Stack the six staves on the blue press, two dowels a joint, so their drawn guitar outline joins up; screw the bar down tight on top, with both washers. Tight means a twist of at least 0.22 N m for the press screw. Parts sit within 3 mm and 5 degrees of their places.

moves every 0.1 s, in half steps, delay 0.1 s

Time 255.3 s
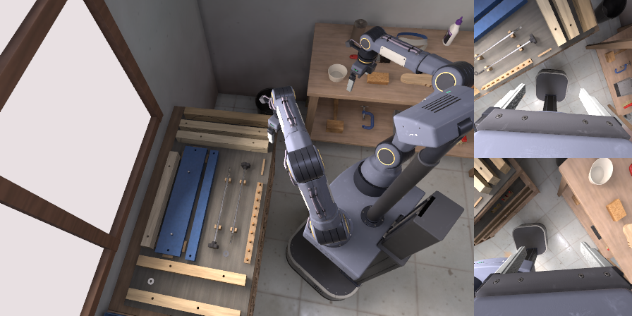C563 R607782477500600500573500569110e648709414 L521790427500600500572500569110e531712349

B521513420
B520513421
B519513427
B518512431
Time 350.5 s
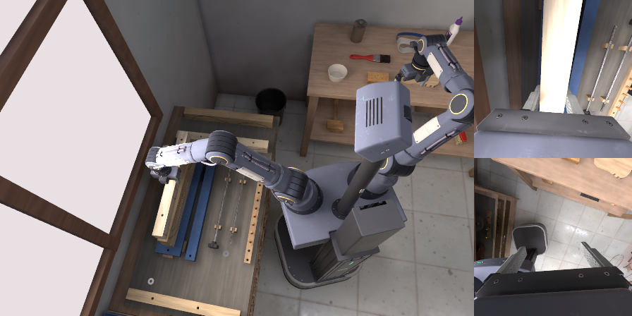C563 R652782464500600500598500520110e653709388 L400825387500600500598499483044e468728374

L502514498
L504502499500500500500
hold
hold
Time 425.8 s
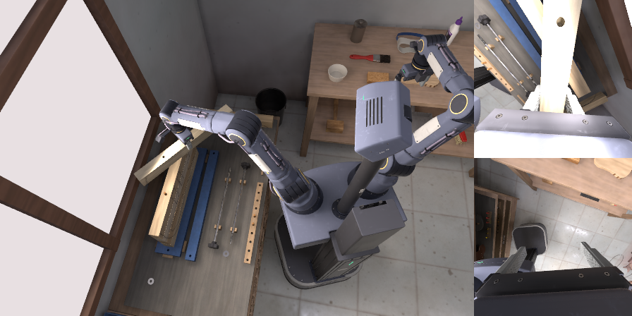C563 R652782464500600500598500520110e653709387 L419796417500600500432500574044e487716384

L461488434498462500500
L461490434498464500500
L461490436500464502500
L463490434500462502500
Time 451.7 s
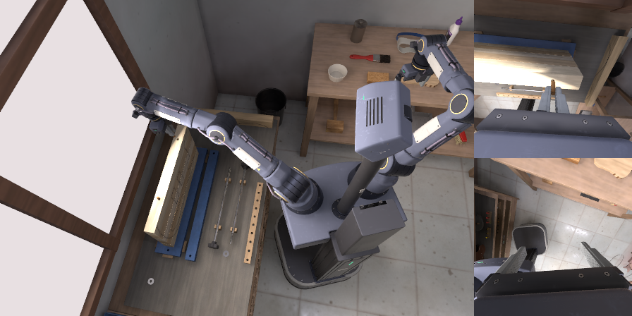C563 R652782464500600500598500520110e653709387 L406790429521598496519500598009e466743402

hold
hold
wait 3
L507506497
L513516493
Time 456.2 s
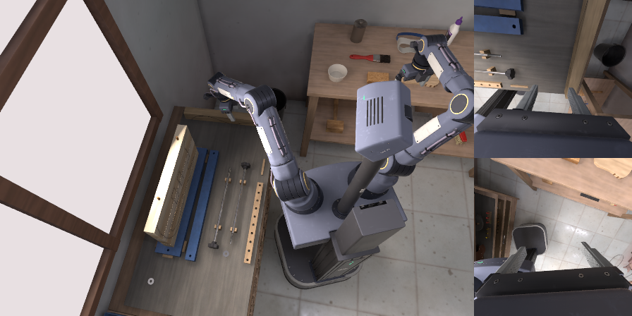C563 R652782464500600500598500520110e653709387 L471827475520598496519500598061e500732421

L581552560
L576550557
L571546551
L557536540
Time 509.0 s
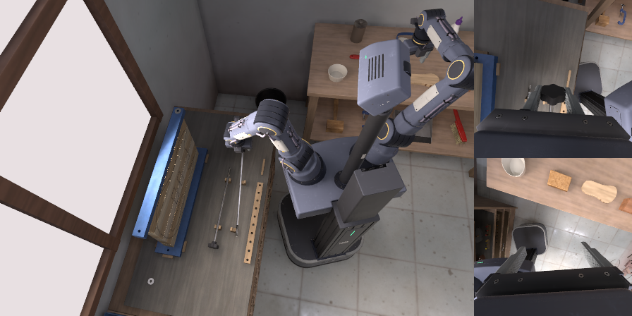C563 R660782495500600500598500519110e660709419 L478826428509597524599494488045e508708387

L489398508525492503500
L486396509525490503500
L482394510525490503500
L478390513525488503500
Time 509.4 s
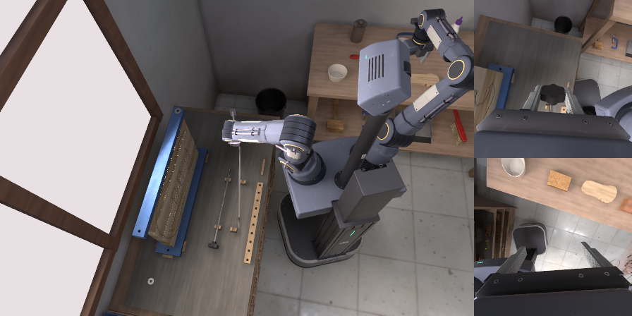C563 R660782495500600500598500519110e660709419 L476804430504590543600498494045e527707372

L474388513525488503500
L470384514527486501500
L468382515527484501500e529510480
L466382515527484503500e523508485
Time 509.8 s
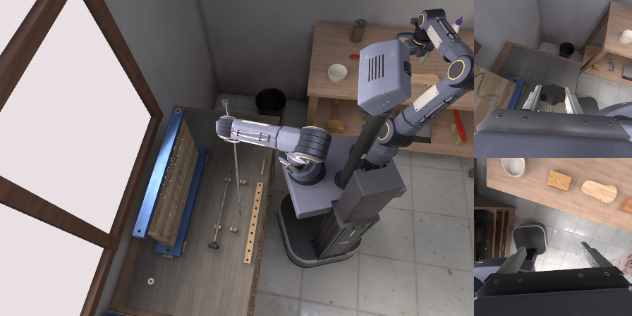C563 R660782495500600500598500519110e660709419 L470781433498581559600500504045e537710364

L466382515527484505500e518508488
L466384513527486505500e510506490
L464382513526486505500e505504493
L464380513526484505500e502502498
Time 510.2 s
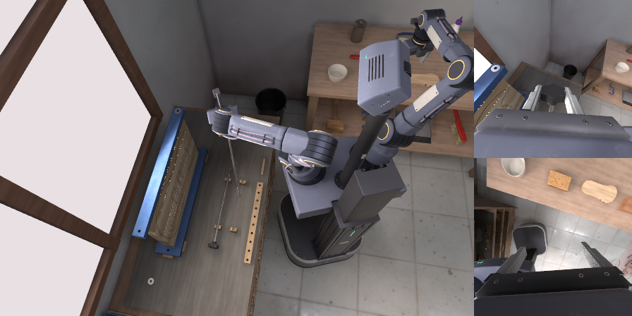C563 R660782495500600500598500519110e660709419 L463756436489567573599500515045e541712361

L464384513526484505500e498500500
L462386514526486505500e493498504
L460384514524488507500e485494507
L460384514522488508500e484494511
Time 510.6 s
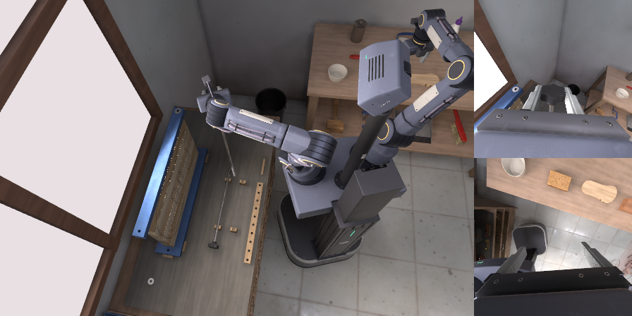C563 R660782495500600500598500519110e660709419 L455732439478552582597500526045e540712361

L460382514522488508500e480492514
L462386512522488508500e477492517
L460380512522488510500e471490520
L458384513520488508500e468490525
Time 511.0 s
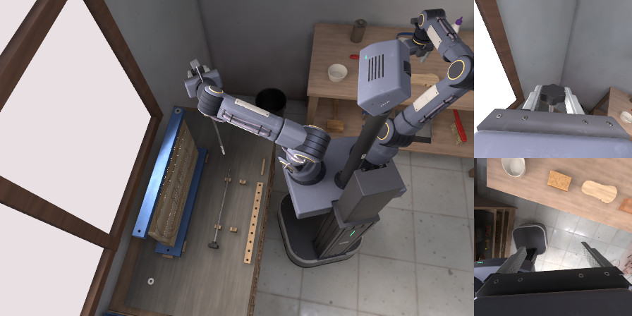C563 R660782495500600500598500519110e660709419 L447707442468537587594500534045e536710364

L454388515520490508500e461490528
L448394517522490510500e456490533
L438410519520492510500
L425426521518494509500
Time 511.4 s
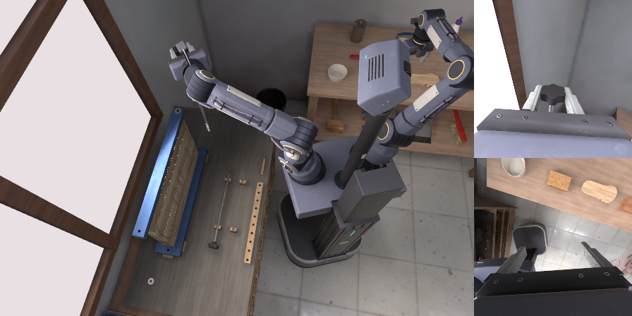C563 R660782495500600500598500519110e660709419 L437684445460522589591500541045e527708371

L419452525514496507500
L418470527511498506500
L427482523511498504500
L440488518509498504500
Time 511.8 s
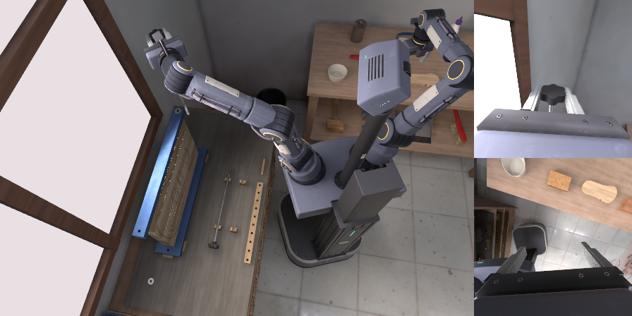C563 R660782495500600500598500519110e660709419 L420676451458512590590500543045e513707382

L455496511
L469504508502500502500
L484508503502500502500
L498512498
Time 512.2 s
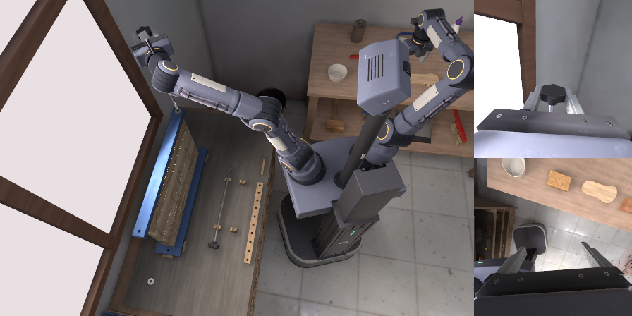C563 R660782496500600500598500519110e660709419 L411676454457509590590500543045e504709391

L503512495
L503508495
L504506497502500500500
L502504500
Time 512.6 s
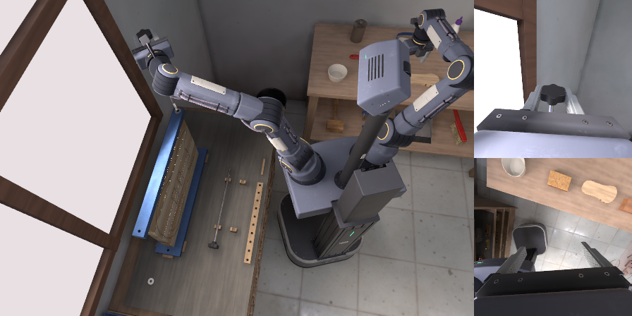C563 R660782495500600500598500519110e660709419 L410678454457508590590500543045e505709390

L502502500
hold
L504498497
hold
hold
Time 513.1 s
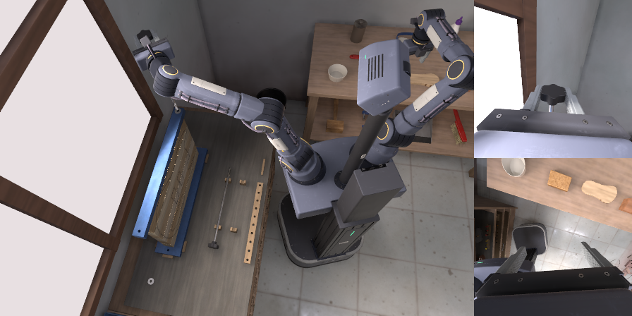C563 R660782495500600500598500519110e660709419 L411679454457507590590500543045e505708390

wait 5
L504496497
hold
hold
hold
L501500496
L501504496
L502506498
L502504500
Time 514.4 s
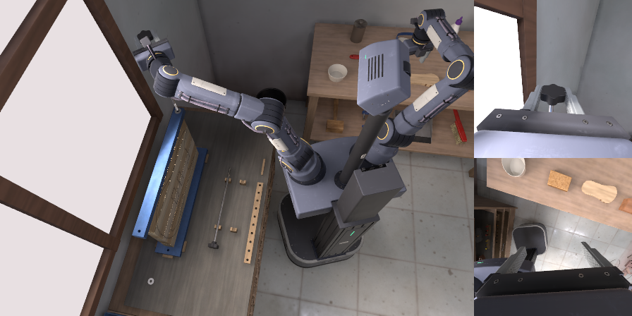C563 R660782495500600500598500519110e660709419 L411680454457507590590500543045e506708389

L502502498
L502504498
hold
hold
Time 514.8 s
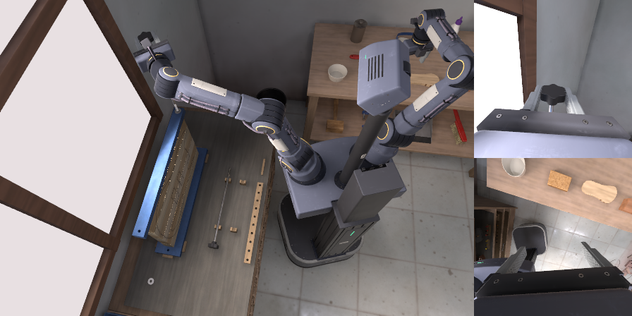C563 R660782495500600500598500519110e660709419 L410681454457507590590500543045e506708389

hold
L502498498
L502502498
hold
L504502497
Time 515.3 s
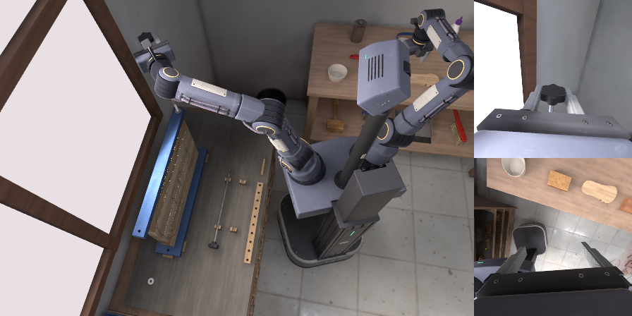C563 R660782495500600500598500519110e660709419 L410682454457508590590500543045e506708389

hold
hold
hold
L502500498
L502504498
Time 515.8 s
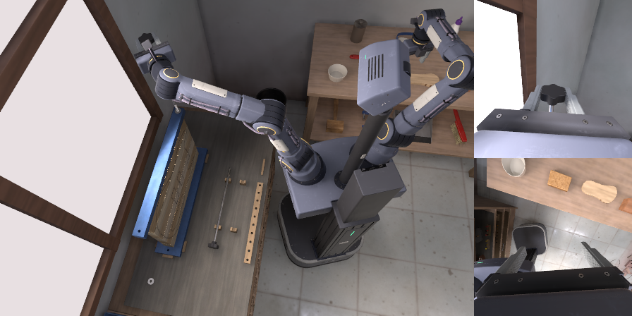C563 R660782495500600500598500519110e660709419 L411682454457507590590500543045e507708388

L502510498
L504516497
L504520497
L504524497
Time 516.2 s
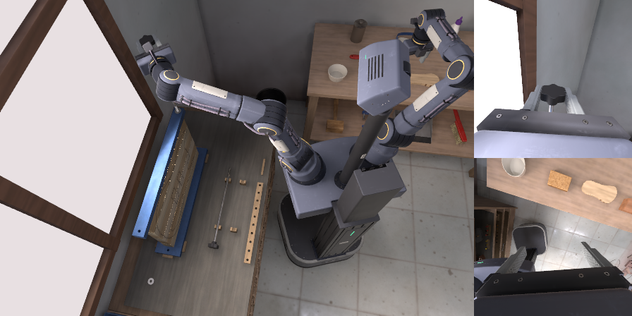C563 R660782495500600500598500519110e660709419 L410685454457507590590500543045e508708387

L502526498
L502528498
L502528498
L502530498
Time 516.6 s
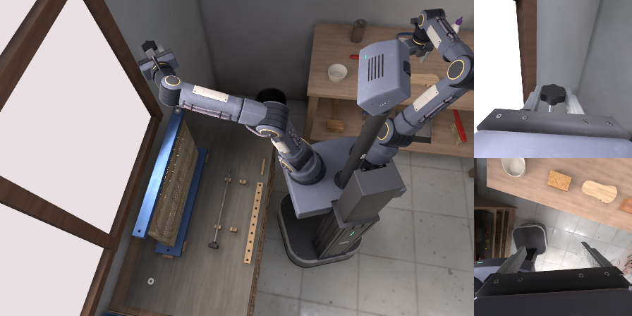C563 R660782495500600500598500519110e660709419 L410691454457507590590500543045e509708385

L502532498
L502534498
L504536497
L502540498
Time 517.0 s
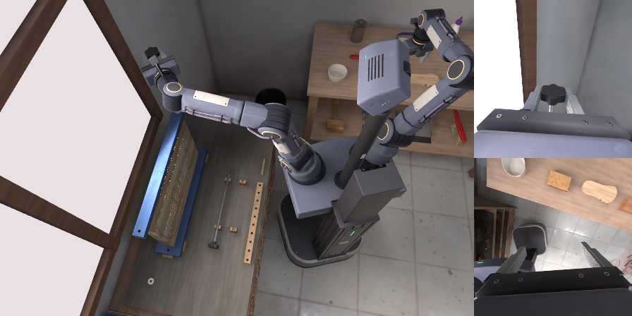C563 R660782495500600500598500519110e660709419 L410698454457507590590500543045e511707384

L502542498
L502544498
L504544497
L504548499
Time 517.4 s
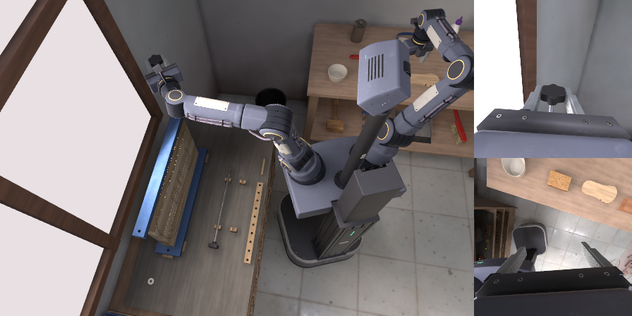C563 R660782495500600500598500519110e660709419 L410707454457507590590500543045e512707383

L502550500
L502552498
L502556498
L502560500
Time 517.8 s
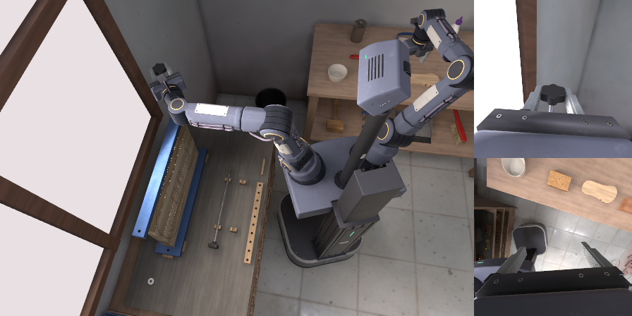C563 R660782495500600500598500519110e660709419 L411718454457507590590500543045e512707382

L502560498
L502560498
L502564498
L502564500
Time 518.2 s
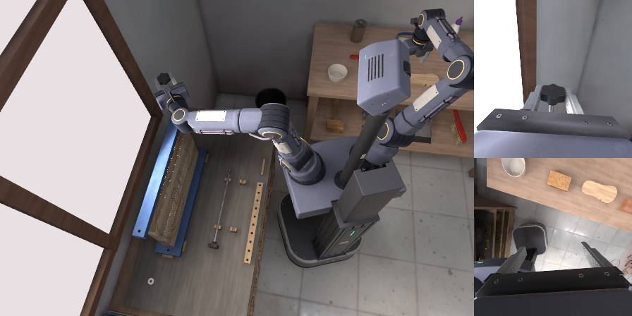C563 R660782495500600500598500519110e660709419 L411731454457507590590500543045e510708384

L502564498
L504562497
L504564497
L502562498
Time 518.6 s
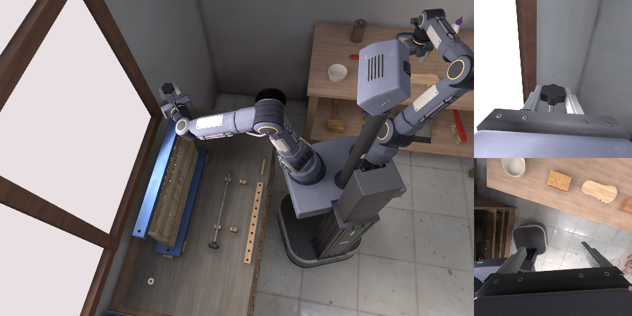C563 R660782495500600500598500519110e660709419 L411745454457507590590500543045e506708389

L502560498
L502552498
L502546500
L502540500
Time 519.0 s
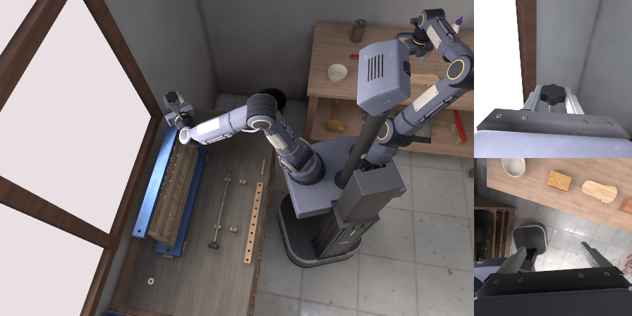C563 R660782495500600500598500519110e660709419 L411758454457507590590500543045e501710395

L502532498
L502526498
L502520498
L504516497
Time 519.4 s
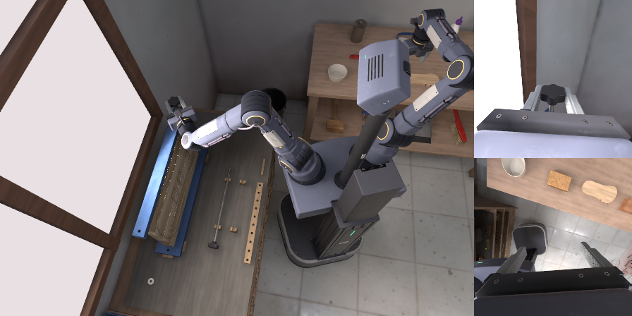C563 R660782495500600500598500519110e660709419 L411766454457507590590500543045e497712399

L502512498
L502508498
L502504500
L504504499
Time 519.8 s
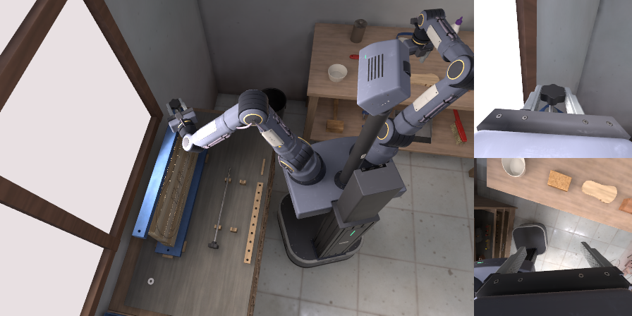C563 R660782496500600500598500519110e660709419 L411769454457507590590500543045e495713401

L504502499502500500500
L502498498
hold
hold
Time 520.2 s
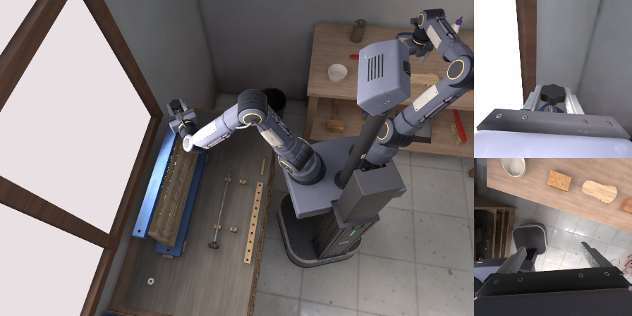C563 R660782495500600500598500519110e660709419 L411770454457507590590500543045e494713401

hold
L502500498
L500504498
L500506498
L500504498
L502502498
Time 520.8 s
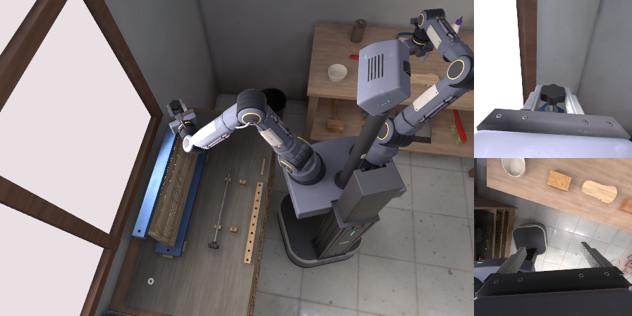C563 R660782496500600500598500519110e660709419 L410771454457507590590499543045e493714402

L502502498
L502502498
hold
hold
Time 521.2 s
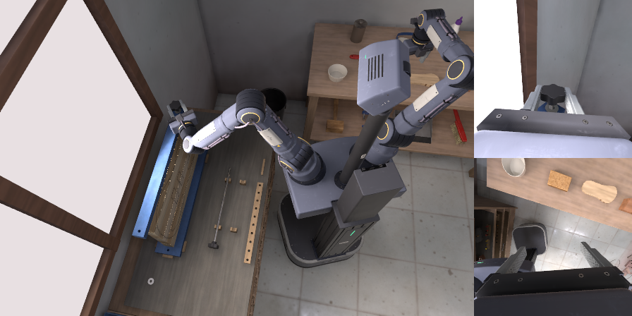C563 R660782495500600500598500519110e660709419 L410772454457507590590499543045e493714403

hold
L502500498
hold
L502500498
hold
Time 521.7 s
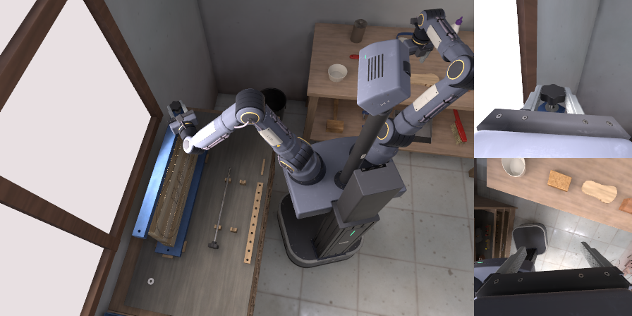C563 R660782496500600500598500519110e660709419 L410772454457507590590500543045e492714403

hold
L504500501
L505504503498500500518
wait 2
L502498502500500500500
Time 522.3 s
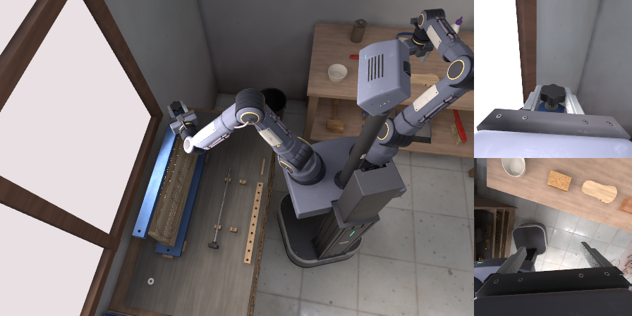C563 R660782495500600500598500519110e660709419 L411773454457507590590500543045e492714403

hold
L502500498
L502500498498500498500
L502500498491500496500
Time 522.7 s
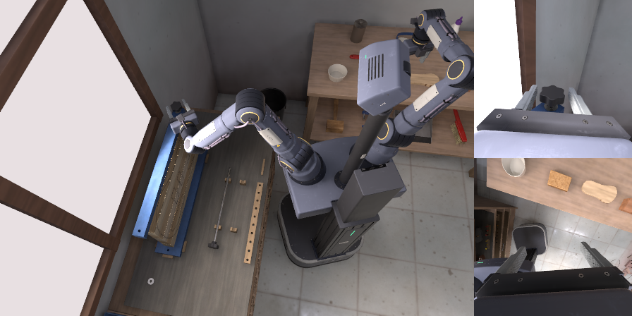C563 R660782496500600500598500519110e660709419 L411773455457507590590500543063e492714403

L502500500482500491500
L502504500473500487500
L502506500466500484500
L502504498464500483500
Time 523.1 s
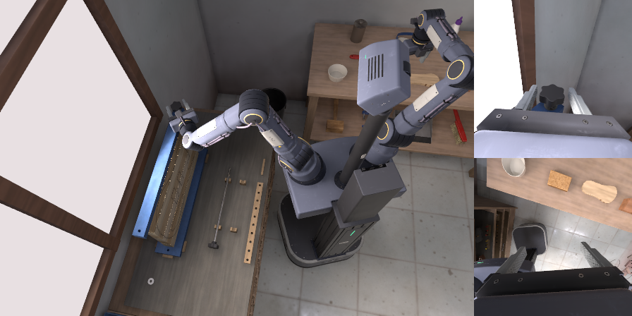C563 R660782495500600500598500519110e660709419 L411774455458520588590500543063e496712400

L502504498464500483500
L501504496463500481500
L501504496464500483500
L501504496462500483500
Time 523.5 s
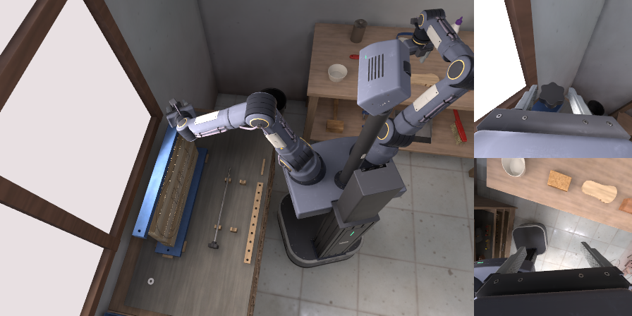C563 R660782495500600500598500519110e660709419 L411775455462547580590500543063e501710396

L502502498464500483500
L503502495464500483500
L503504493463500481500
L503504493463500481500
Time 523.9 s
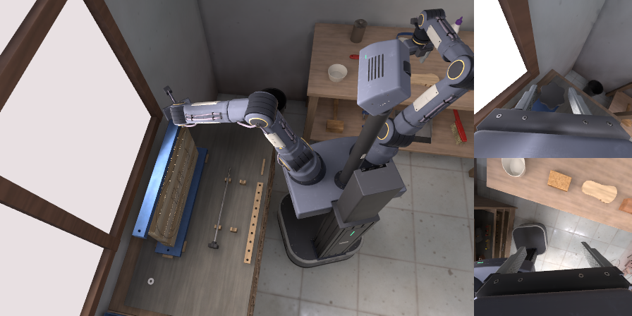C563 R660782495500600500598500519110e660709419 L411775454469571564590500543063e501710397

L503502493462500483500
L505502493462500483500
L505500493464500483500
L503500493464500483500
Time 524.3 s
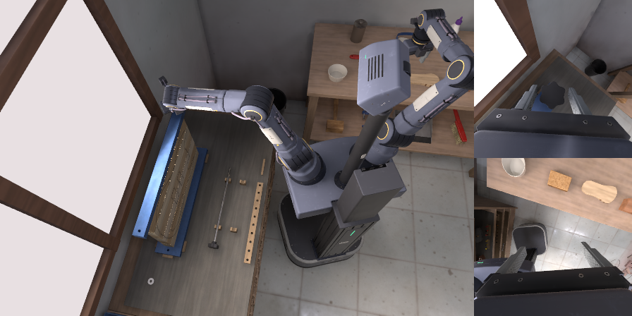C563 R660782496500600500598500519110e660709419 L411776453480588542590500543063e497712405

L503498493464500483500
L505498493464500483500
L504498491466500482500
L504498491470500484500
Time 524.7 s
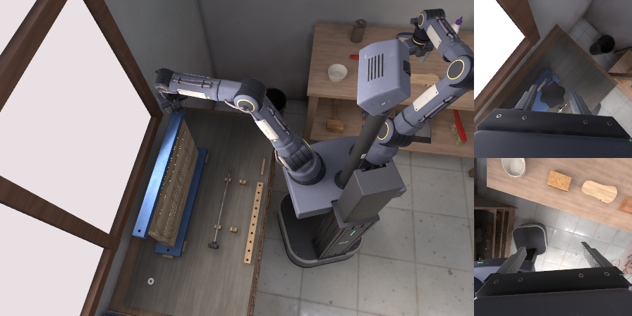C563 R660782496500600500598500519110e660709419 L412776452491598518590500543063e492717417

L503498493475500489500
L503498495487500495500
hold
hold
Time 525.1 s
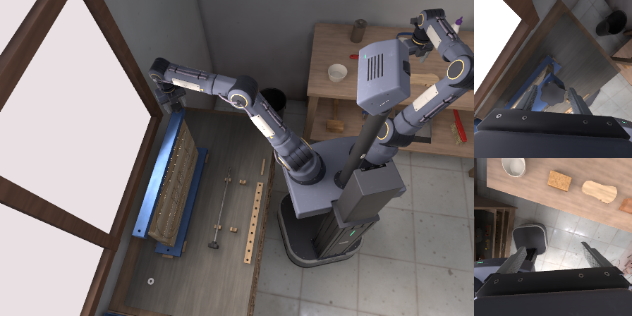C563 R659782496500600500598500519110e660709419 L412776451500600500590500543063e486724425

L502498498500500500500
hold
hold
hold
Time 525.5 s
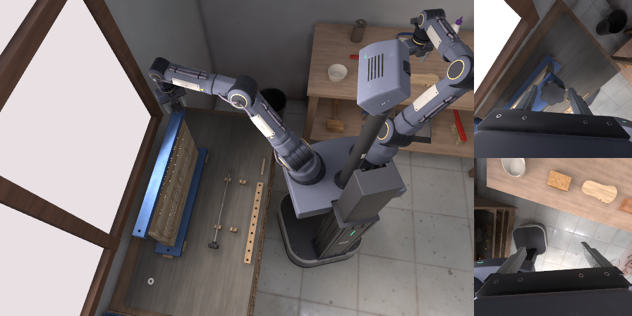C563 R660782496500600500598500519110e660709419 L412776451500600500590500543063e486724426

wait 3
L502498498500454500500
L502498498500408500500
L502498500500386500500
L502498500500384500500
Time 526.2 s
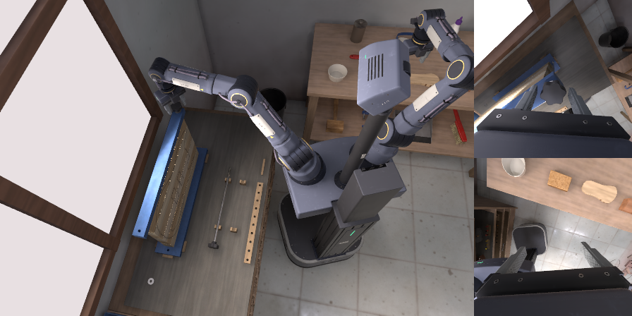C563 R660782496500600500598500519110e660709419 L412776451500600500572500569063e486724426

L502498498500384500500
L502498498500386500500
L502498498500386500500
L502498498500386500500
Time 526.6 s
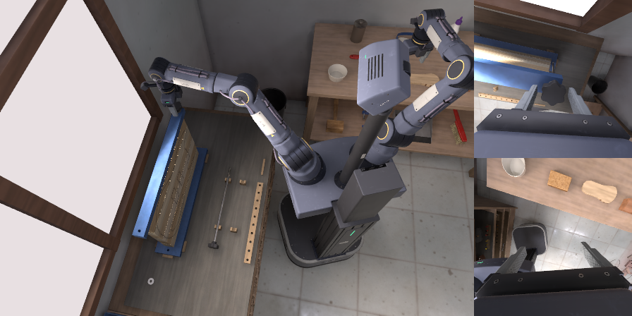C563 R660782496500600500598500519110e660709419 L412776451500600500497500600063e487725429

L502498498500386500500e504508520
L502498498500384500500
L502498500500386500500
L502500498500384500500
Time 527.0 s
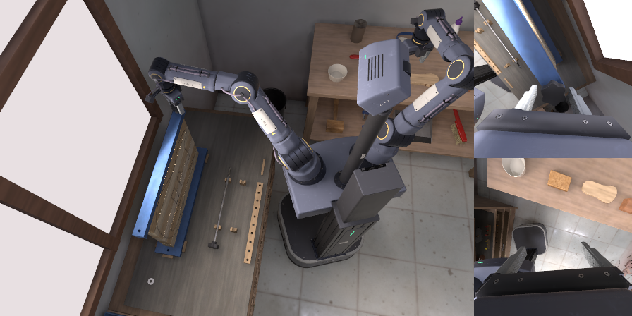C563 R660782496500600500598500519110e660708419 L412776451500600500424500565063e488727433

L502500498500384502500
L502498498500390502500e504510520
L502498498500406500500
L502498498500432500500
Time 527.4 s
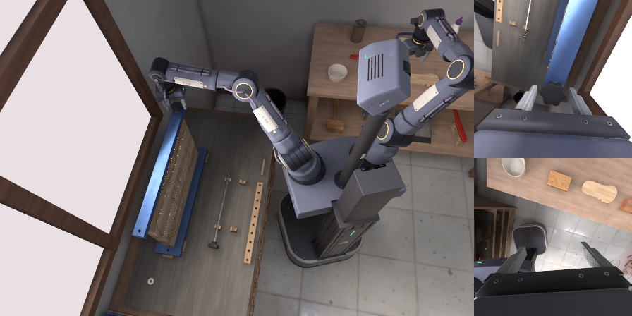C563 R660782495500600500598500519110e660709419 L412776451500600500401500488063e488728436

L502498498500462500500
L502498498500486500500
hold
L502498498500500500460
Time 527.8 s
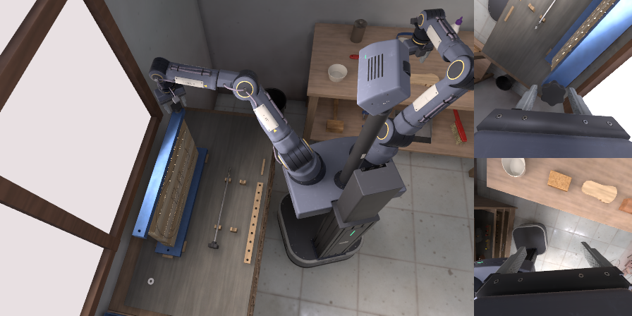C563 R660782496500600500598500519110e660709419 L412776451500600500410500457063e488729438

L502498498500500500460
L502498498500500500460
hold
L502500498500502500460
L502500498500500500460
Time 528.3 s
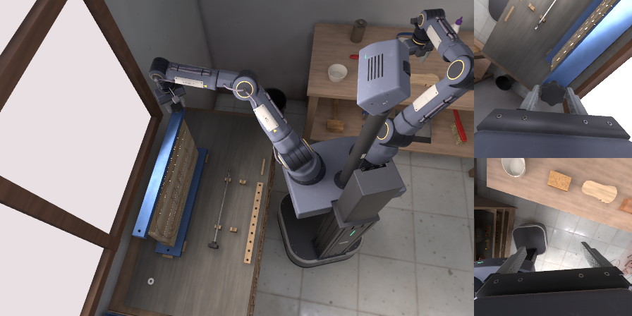C563 R660782496500600500598500519110e660709419 L412776451500600500410500456046e488729438

L502500498500508500490
L502500498500546500490
L502500498500588500490
L502500500502610500500
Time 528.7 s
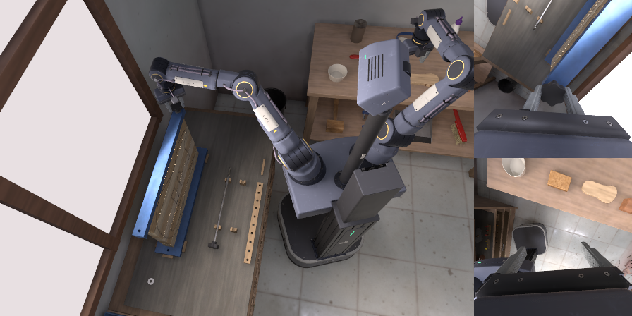C563 R660782496500600500598500519110e660709419 L412776451500600500405500469045e488729437

L502500500502616500500
L504500499502618500500e500492488
L504500499502614500500
L504500499500614500500
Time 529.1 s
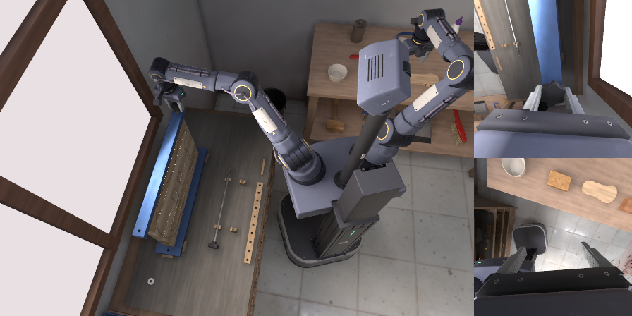C563 R660782495500600500598500519110e660709419 L412776451500600500412500548045e488727434

L504500499500614500500
L504500497500616500500
L504500497500614498500
L505500497500614498500
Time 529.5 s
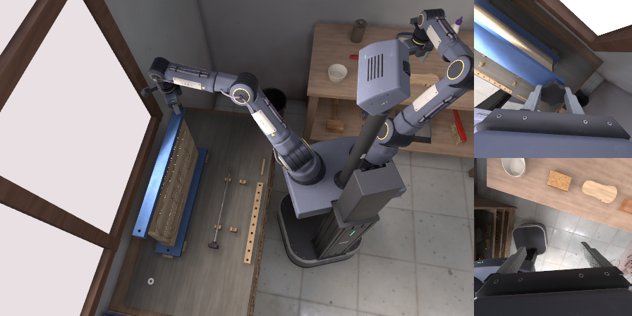C563 R659782496500600500598500519110e660709419 L412776451500600500476500597045e487725430

L505500497500616498500
L505500497500614498500e496498491
L505500497500616498500
L505500497500616498500
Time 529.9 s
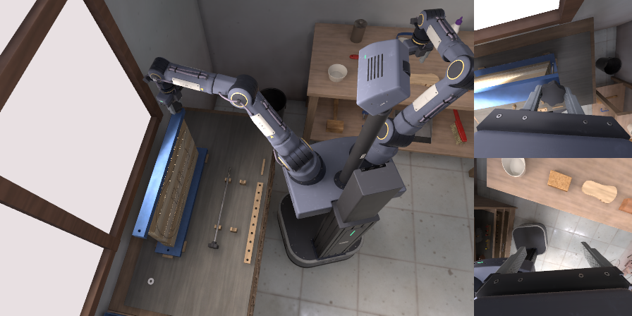C563 R659782496500600500598500519110e660709419 L412776452500600500556500583045e486724427

L505500497500616498500
L503500495500614500500
L503500495500614500500
L503500495500618500500
